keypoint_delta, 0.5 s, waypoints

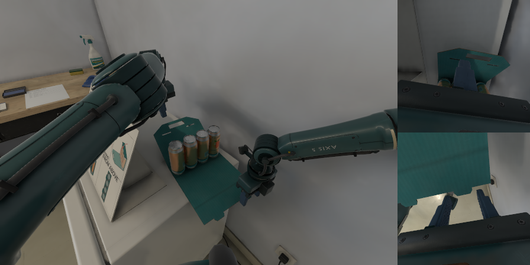R 165 485 287, -1 100 0, 84 0 54, 50. L -142 342 563, 4 99 14, 84 -11 53, 0. Base. Head 7 38. Camera 505, 0 61 79, 100 0 0

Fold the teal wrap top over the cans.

R499508504502500498501500499 L500499500503500502495501497 B500500500
